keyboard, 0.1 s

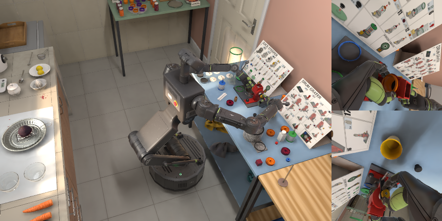R 740 1454 1542, -13 2 99, -13 99 -3, 16, tips 12 31 123, 25 60 125, 8 65 126, -9 41 58, -21 40 52. L 704 1454 1651, 31 2 -95, -70 -67 -24, 50, tips 18 -15 124, 24 -79 126, 7 -79 125, -10 -43 56, -22 -42 51. Base. Camera 1569, 0 72 69, 100 0 0

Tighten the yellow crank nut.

R> k2 j5 x15 thumb 1 0 0 ring -1 1 -1 L> x15
